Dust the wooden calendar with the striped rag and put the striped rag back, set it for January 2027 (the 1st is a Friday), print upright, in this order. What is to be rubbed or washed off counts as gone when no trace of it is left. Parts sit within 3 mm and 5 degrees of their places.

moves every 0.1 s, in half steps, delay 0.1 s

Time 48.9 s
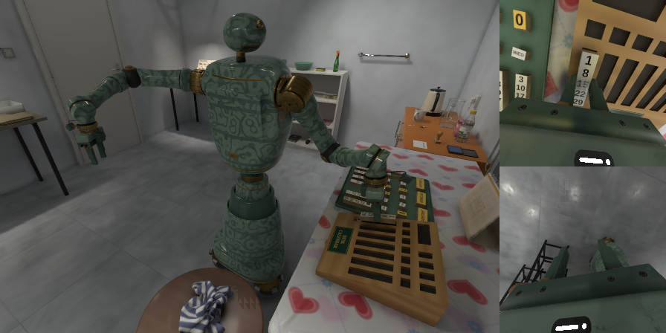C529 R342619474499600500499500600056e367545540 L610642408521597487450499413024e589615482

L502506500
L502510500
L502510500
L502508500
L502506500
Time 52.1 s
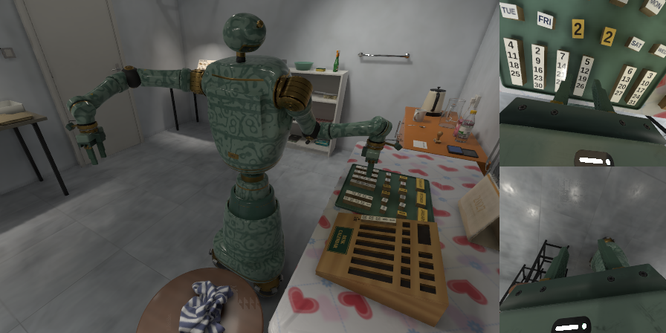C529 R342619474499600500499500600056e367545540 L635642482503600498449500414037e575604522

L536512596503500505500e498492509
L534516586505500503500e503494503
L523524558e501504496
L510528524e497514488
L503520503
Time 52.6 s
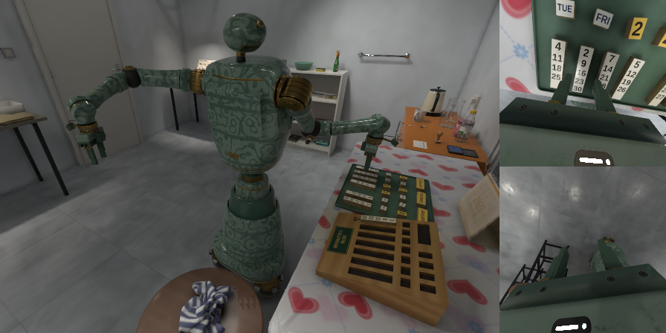C529 R342619474499600500499500600056e367545540 L642647503500600500449500414041e574602524

L501510498
L502504500
hold
hold
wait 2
L502514500499500502500
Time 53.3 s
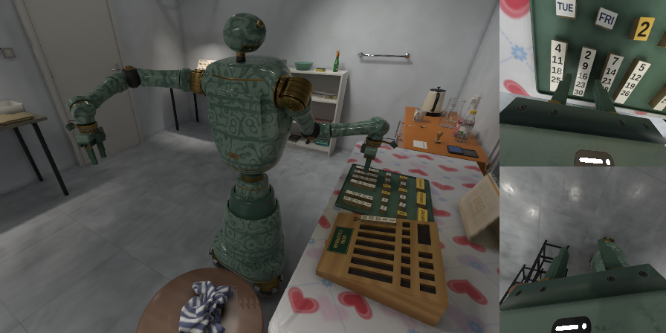C529 R342619474499600500499500600056e367545540 L643649503500600500449500414041e574604522

L504528499
L504534499
L502530500
L500518500
hold
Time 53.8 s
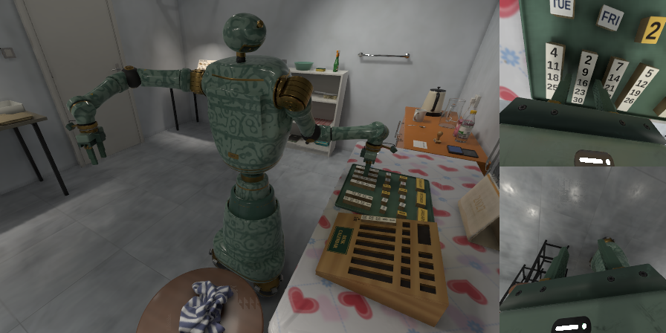C529 R342619474499600500499500600056e367545540 L643655503499600500449499414041e574606520

hold
L500500500500500500476
hold
hold
hold
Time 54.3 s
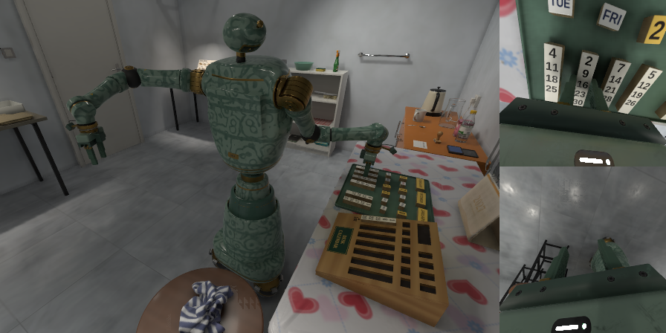C529 R342619474499600500499500600056e367545540 L643656503499600500449499414024e574607520

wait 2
L500484500500500500490
L499466496e504492507
L493448481e505486513
L484438461500500498500e505480519
L473454432497500497500e501488512
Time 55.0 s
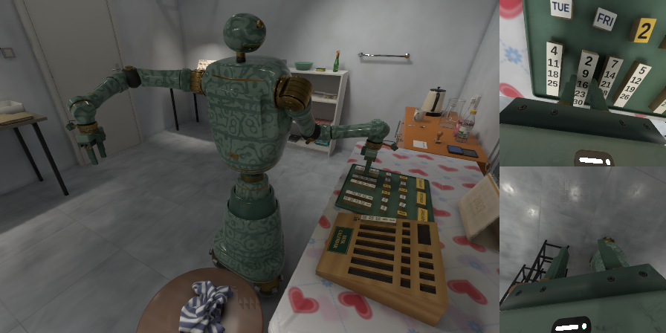C529 R342619474499600500499500600056e367545540 L643650501500600500449500414024e574605521

L465476410495500495500e498502499
L461488400495500495500e499512488
L460490397495500495500e504512483
L461490398495500495500e510510481
L461490398495500495500e515510478
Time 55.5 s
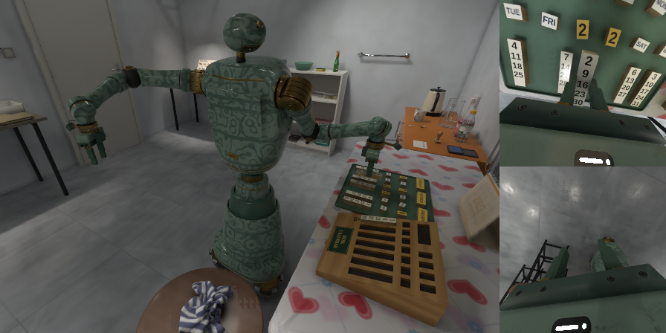C529 R342619474499600500499500600056e367545540 L634642479505600497449500414024e574605521

L460490397495500495500e522512472
L461490398496500493500e527510467
L461488398496500493500e532510461
L461488400495500495500e534508455
L461488400495500495500e535510448
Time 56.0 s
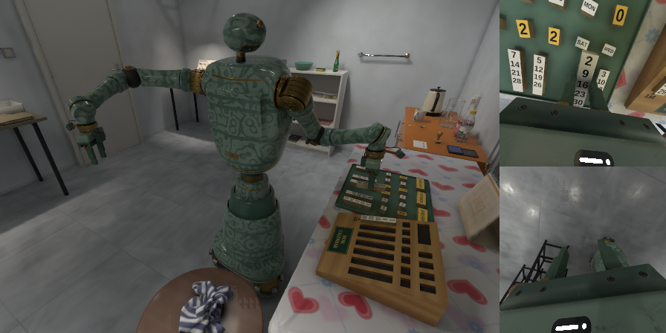C529 R342619474499600500499500600056e367545540 L623639451511599494450500414024e581608512

L461488400494500493500
L461490400494500493500
L461490400494500493500e538502427
L463490402495500495500e532504420
L463492400495500495500e528502415
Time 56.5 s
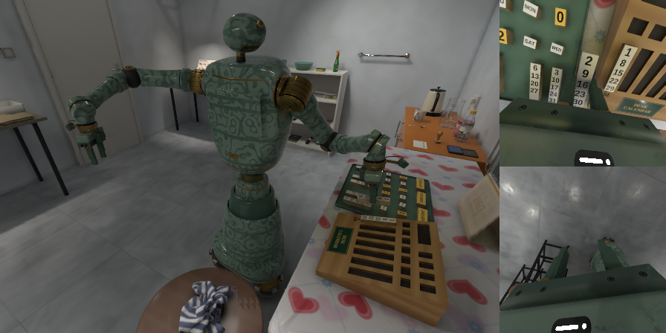C529 R342619474499600500499500600056e367545540 L612637424517598490450500413024e592609496

L464498404495500495500e518504415
L470504413495500495500e505508420
L484516442
L497526472498500499500
L504524493
